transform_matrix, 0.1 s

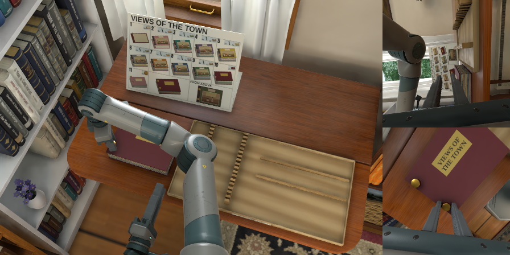R 695 -104 63, 1 -1 -100, -99 14 -1, 28. L 463 -212 94, 80 -60 1, -3 -6 -100, 24. Base. Camera -27 -204 1305, 48 -12 -87, -32 -94 -4
right matrix: -0.140 -0.990 0.008 0.695 -0.990 0.140 -0.010 -0.104 0.008 -0.009 -1.000 0.063; gripper: 0.028
left matrix: -0.600 -0.029 0.799 0.463 -0.797 -0.057 -0.601 -0.212 0.063 -0.998 0.011 0.094; gripper: 0.024
base: 0.000 0.000 0.000

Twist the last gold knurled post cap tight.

right matrix: 0.426 -0.905 0.003 0.695 -0.905 -0.426 -0.004 -0.105 0.005 0.000 -1.000 0.065
left matrix: -0.601 -0.027 0.799 0.462 -0.797 -0.056 -0.601 -0.212 0.061 -0.998 0.012 0.094
